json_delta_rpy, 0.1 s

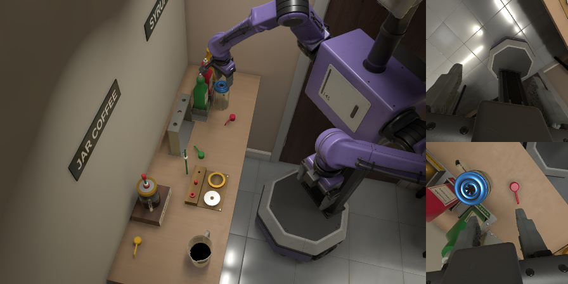R 338 -411 231, -16 -6 -99, -30 95 -1, 51. L 409 224 410, 0 0 -100, 0 -100 0, 94. Base. Camera 872 484 1280, -27 -50 -82, -89 46 1

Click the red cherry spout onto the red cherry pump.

{"right": {"position": {"x": -5.2, "y": 10.1, "z": -22.4}, "rotation": {"roll": -0.2, "pitch": 0.6, "yaw": 0.9}}}
